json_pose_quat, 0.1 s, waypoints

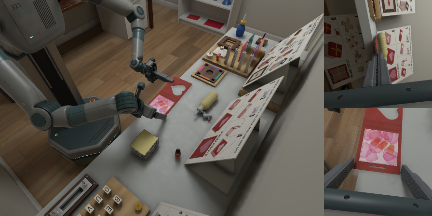R 698 32 17, 5 58 -81, 100 -8 0, 118. L 666 272 4, 100 -9 0, -1 -2 100, 1. Base. Camera 1051 -450 778, -33 53 -78, 86 51 -2
{"right": {"position": [0.698, 0.032, 0.017], "rotation": [0.207, -0.701, -0.644, -0.226], "gripper": 0.118}, "left": {"position": [0.666, 0.272, 0.004], "rotation": [0.517, 0.527, 0.470, 0.485], "gripper": 0.001}, "base": [0.000, 0.000, 0.000]}

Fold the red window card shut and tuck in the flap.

{"right": {"position": [0.699, 0.032, 0.017], "rotation": [0.206, -0.702, -0.641, -0.231], "gripper": 0.109}, "left": {"position": [0.665, 0.267, 0.037], "rotation": [0.439, 0.591, 0.387, 0.556], "gripper": 0.000}}
